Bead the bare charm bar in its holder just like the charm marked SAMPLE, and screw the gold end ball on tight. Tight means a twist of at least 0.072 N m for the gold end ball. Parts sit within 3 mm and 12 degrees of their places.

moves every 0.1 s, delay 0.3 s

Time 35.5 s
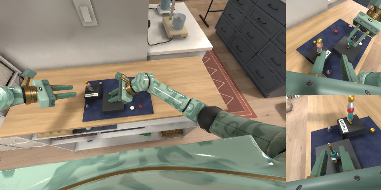C558 R459636328419559496496500600028e559600286 L423614327566557548559500419034e367565233

R515515548500510502500
R512519551500510502500
R511519548500509501500e478493510
R510517542501509501500e477492510
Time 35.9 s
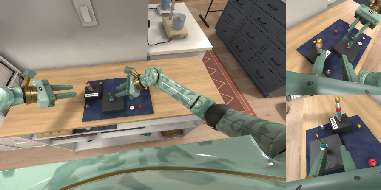C558 R469634337418558502502500600032e565599287 L423614327566557548559500419034e366565233

R505510525
hold
R500500500500501499500
hold
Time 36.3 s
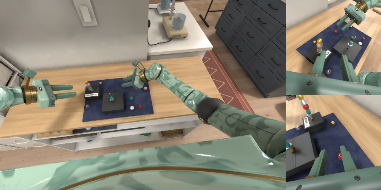C558 R474642357418555512515500599032e558595292 L423614326566557548559500419034e366565232

hold
R498509500
R496517500
R495516500
